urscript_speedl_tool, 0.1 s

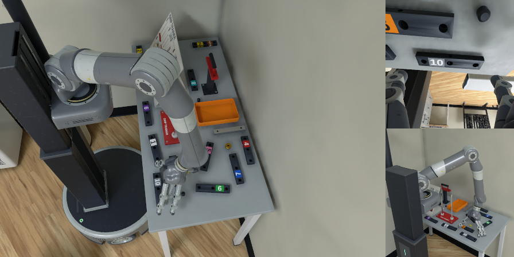R -105 1175 486, -50 86 -8, 19 2 -98, 152, tips 0 -92 175, 30 125 157, 0 90 178, -30 125 156. Base. Camera 1981, 2 84 55, 100 -3 0

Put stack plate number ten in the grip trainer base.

speedl(in_tool([0.033, -0.002, 0.084, 0.00, 0.00, 0.00]), a=5)
rq_move(0)
set_thumb([0.000, 0.000, 0.000])
set_index([0.000, 0.000, 0.000])
set_middle([0.000, 0.000, 0.000])
set_ring([0.000, 0.000, 0.000])
set_base([0.000, 0.000, 0.00])
